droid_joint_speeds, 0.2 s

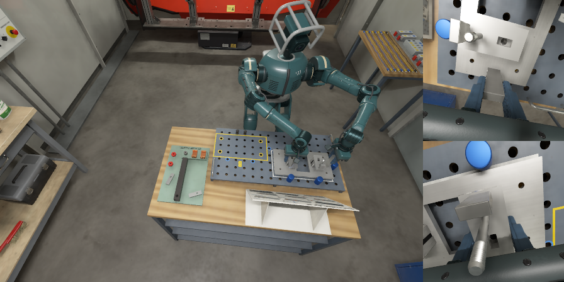R joints 103 2 -117 61 -65 74 59, 546 0 905, 0 0 -100, -11 -99 0, 45. L joints 102 31 -105 70 -78 86 -59, 570 205 949, 0 1 -100, -99 11 0, 28. Torso joints 348. Base. Camera 1113 -424 1915, -57 -2 -82, 0 100 -3

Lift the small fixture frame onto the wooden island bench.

[0.03, 0.02, 0.01, 0.04, 0.01, 0.01, 0.02, 0.68, 0.04, 0.01, -0.03, 0.02, 0.03, 0.00, 0.01, 1.00, 0.001, 0.000, 0.000, 0.00]
